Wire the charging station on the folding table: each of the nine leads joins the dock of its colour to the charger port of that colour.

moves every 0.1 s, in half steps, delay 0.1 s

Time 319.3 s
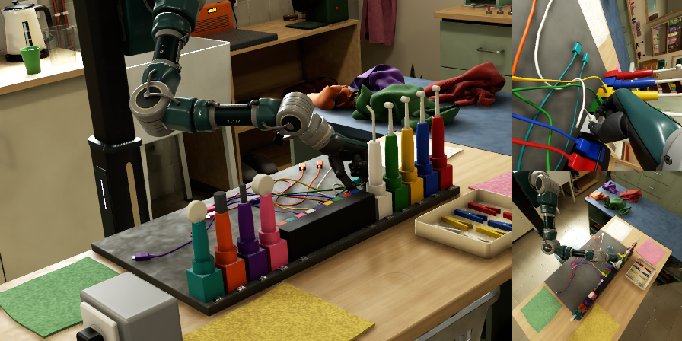C519 R541655656528587459578504563000t517539623i516560625m507546563r490543556l478542551e433609684

hold
R505500486
hold
hold
Rt503534481
hold
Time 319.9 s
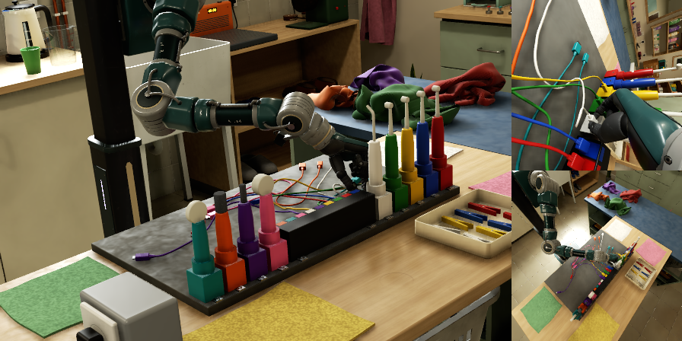C519 R542655656528587459578505563000t518539623i516560625m507546563r490543556l478542551e434608684

hold
R500500494
R498500500t500526488i504472487
R498500500t500509497i501490497
Rt501500500i500501500
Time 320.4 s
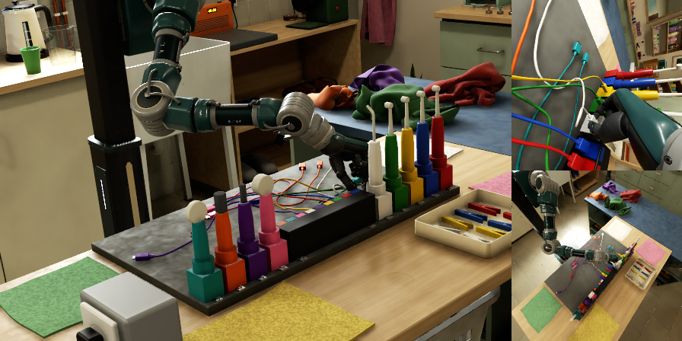C519 R542655656528587459578505563000t518539623i517560625m507546563r490543556l478542551e434609684

Rt500499500
Rt500498500i500501500
Rt500497500i500501500
Rt500497500i500502500
Ri500501499
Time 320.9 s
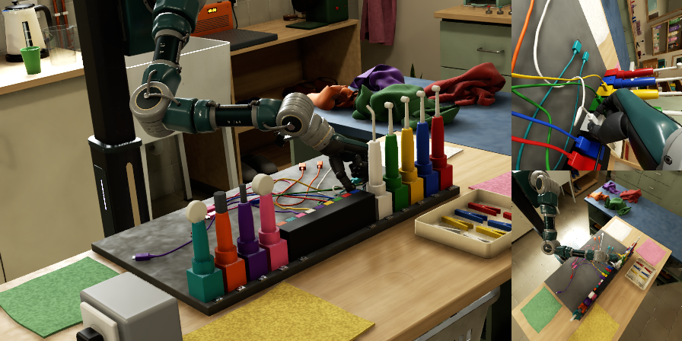C519 R542656655528586458578505562003t519537624i516564626m507546563r490543556l478542551e433609684

Ri500501499
hold
hold
Rt499497500i499499500m500499502r500499502l500499501
Rt498496500i499498500m500498506r500498504l501498503
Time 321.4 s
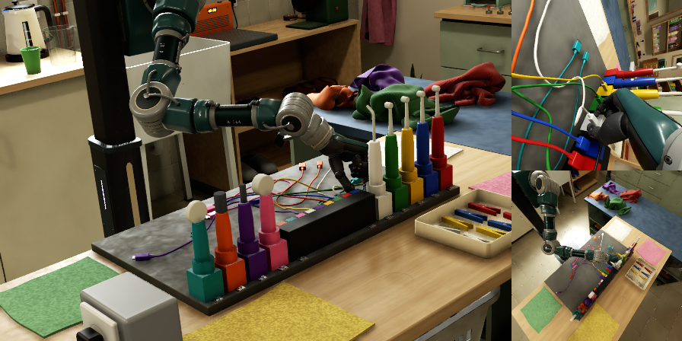C519 R541655655528586458578505562006t519535624i516566625m507546563r490543556l478542551e433609684

Rt497496500m500498507r501497505l501498506
Rm500498505r500499506
Rm499499503
R496488508m499500502r500500502l500500502
R487468515r500500501
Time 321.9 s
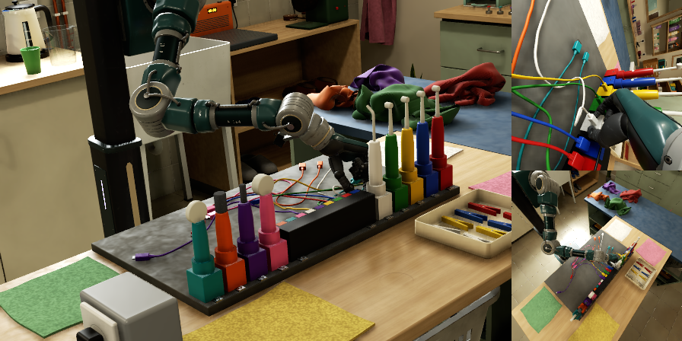C519 R541655655528586458578505562008t516530624i515565625m506542570r490541563l479540557e433609684

R483454527500494500500t500497501i500502501m500501502r500500502
R480458541500484498500i500502500r500500502l500500501
R484472547500472498500t499497501m500500502
R490488550500464498500m500500502r500500501
R494496548500460500500l501500501
